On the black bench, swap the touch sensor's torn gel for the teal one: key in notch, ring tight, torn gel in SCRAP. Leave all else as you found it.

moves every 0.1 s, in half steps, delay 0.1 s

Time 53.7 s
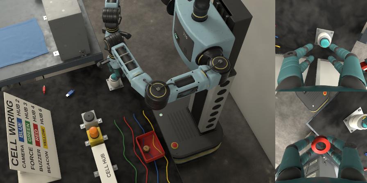C558 R465827521500600500465500406029t519477630i519522630m481522630r481476631e478767596 L470826481500600500451500587040t519528631i519472632m481472631r481528631e515777419

Ri501481493m501480493r501523492 L554470358
Rt500511497i501481493m501480493r501522492 L556478356
Ri501482494m501480493r501522492 L556484356
Ri501482494m501481493r501521492 L553486364
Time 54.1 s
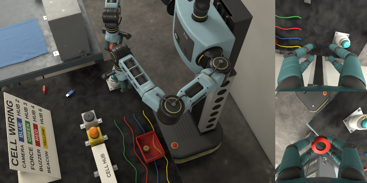C558 R465827520500600500465500406029t518477630i519522630m481522630r481476631e478767596 L478819459499600501451499587040t519528631i519472632m481472631r481528631e528776401

L548490376
L540490400
Rt499510498i501482494m501481494r501521493 L530494426
R503500493i501483494m501482494r501520493 L519496455
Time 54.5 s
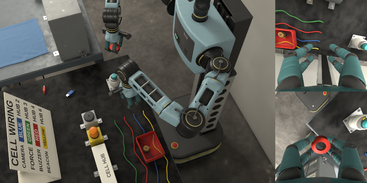C558 R465827520500600500465500406029t519477630i519522630m481522630r481476631e478767596 L486817438499600501451499587040t519528631i519472632m481472631r481528631e545777390

R502500481500498500500i501483494m501482494r501520493 L510498478
R501500455500492500500t500509497i501483494m501482494r501519493 L505498493
R500498422500486500500i501484495m501483494r501519494
R502500389500476500500t500508497i501485495m501484494r501518494
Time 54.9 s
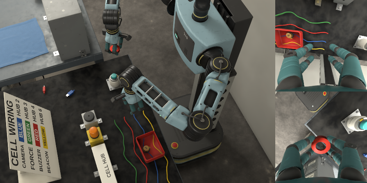C558 R465827517500600500466500406029t518477631i519522630m481523630r481476631e476766593 L488817432500600500451500587040t519528631i519472632m481472631r481528631e549777387

R503500365500470500500t500510497i501483494m501481493r501520493e464488367
R503508358498466500500t499512496i501479492m501478492r501524491e473494359
R503516367498470502500t499515495i501475489m501474489r501528488
R504528399498478502500i501475489m501474489r501528488
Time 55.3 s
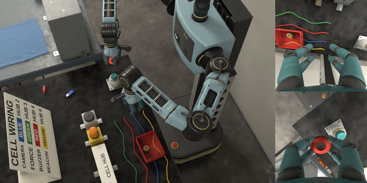C558 R465827496501600501481501402029t519477630i519522630m481523630r481476631e470764572 L488817432500600500451500587040t519528631i519472632m481472631r481528631e549777387

R504536442i501475490m501474489r501528488
R504532479496494501500t500515495i501475490m501474489r501528488
R502520498
Rt500512496i501479492m501477491r501524490
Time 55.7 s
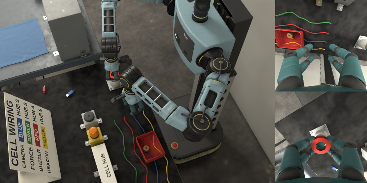C558 R465833483500600501491501400028t519477630i519522630m481522630r481477631e469767558 L488817431500600500451500587040t519528631i519472632m481472631r481528631e549777387

Rt499509498i501483494m501482494r501520493
Ri501483494m501482494r501520493
Ri501483494m501481494r501520493
Ri501483494m501481493r501520493
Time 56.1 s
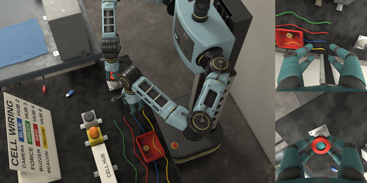C558 R465834483500600500492500400029t519477630i519522630m481523630r481476631e469768559 L488817432500600500451500587040t519528631i519472632m481472631r481528631e549777387

Rt500510497i501483494m501482493r501520493
R501498504i501483494m501482493r501520493 L501498504
R499498506i501483494m501482493r501520493 L501498506
Ri501483494m501482494r501520493
hold
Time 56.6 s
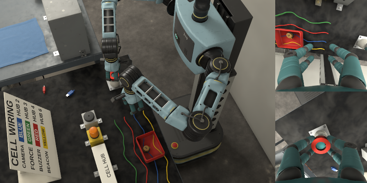C558 R465834483500600500492500400029t519477630i519522630m481523630r481476631e469768559 L488817432500600500451500587040t519528631i519472632m481472631r481528631e549777388

hold
R502500502
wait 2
R502502502
R502506502
R502510502500502500500
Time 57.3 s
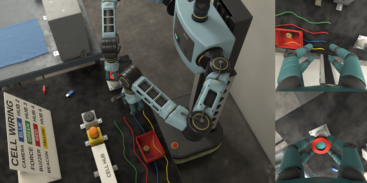C558 R465834483500600500492500400029t519477630i519522630m481523630r481476631e469768559 L488817432500600500451500587040t519528631i519472632m481472631r481528631e549777388

R502512502500504500500
R502512502500512500500
R502512502500522500500
R502510502500538500500
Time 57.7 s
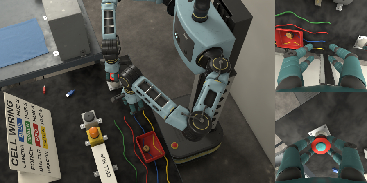C558 R465836483500600500488500401029t519477630i519522630m481523630r481476631e468769559 L488817432500600500451500587040t519528631i519472632m481472631r481528631e549777388

R502506502500554500500i501483495m501481494r501520493
R502506502500566500500t500512497i501480493m501479492r501523491
R502506502500572500500t500514496i501477491m501476490r501526490
R502506502500594500500t500515495i501474490m501473489r501528488
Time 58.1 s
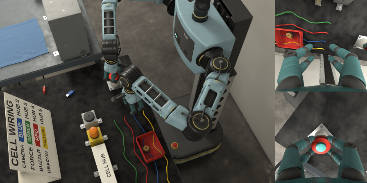C558 R465837483500600500458500409028t519477630i519522630m481523630r481476631e468769559 L488817432500600500451500587040t519528631i519472632m481472631r481528631e549777388

R502506502500620500500i501475490m501474489r501528488
R505506503500640500500t499514495i501475490m501474489r501527489
R505506503500648500500i501476490m501475489r501527489e503488493
R505506503500650500500
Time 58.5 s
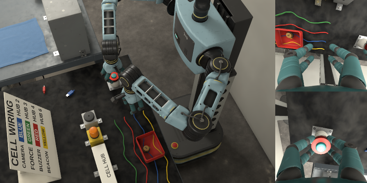C558 R465837483500600500409500458028t519478630i519522630m481523630r481477630e469768558 L488817432500600500451500587040t519528631i519472632m481472631r481528631e549777388

R505504503500652500500i501475490m501474489r501527489
R505504503500652500500i501475490m501473489r501527489
R504504501500652500500i501474489m501473488r501527488
R504504501500650500500e503488495
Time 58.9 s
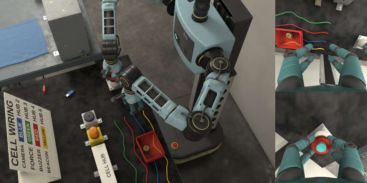C558 R464837483500600500410500544028t519478630i519522630m481523630r481477630e469765558 L488817432500600500451500587040t519528631i519472632m481472631r481528631e549777388

R504504501498650500500
R504504501498650500500
R506504501500652500500t500515495i501474489m501472488r501528488e505484493
R506504501500652498500
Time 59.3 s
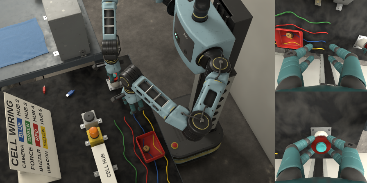C558 R464837483499600500477500597028t519478630i519522630m481523630r481477630e470763558 L488817432500600500451500587040t519528631i519472632m481472631r481528631e549777388

R506504501500652498500
R504504501500650500500e506482491
R506504501500650500500i501474489m501473488r501528488
R504504499500650500500i501474489m501473488r501527488
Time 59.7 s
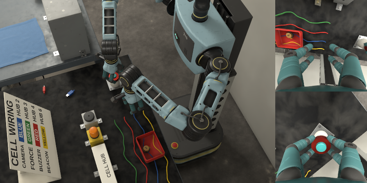C558 R465837484500600500562500579028t519478630i519522630m481522630r481477630e471760557 L488817432500600500451500587040t519528631i519472632m481472631r481528631e549777388

R504504499500652500500i501474489m501473488r501527488
R504504499500652500500i501474489m501473489r501528488e510478488
R504504499500652500500t499515495i501474489m501473489r501528488
R504504499500650500500i501473489m501473489r501528488
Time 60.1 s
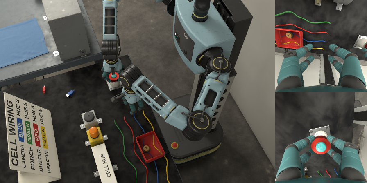C558 R465837484500600500600500501028t519478630i519522630m481522630r481477630e472756555 L488817432500600500451500587040t519528631i519472632m481472631r481528631e549777388

R504504499500650500500i501474489m501473489r501528488
R502504500500650500500i501473489m501473489r501528488e515472483
R502504500500648500500i501473489m501473488r501529488
R502504500500628500500i501473489m501473488r501529488
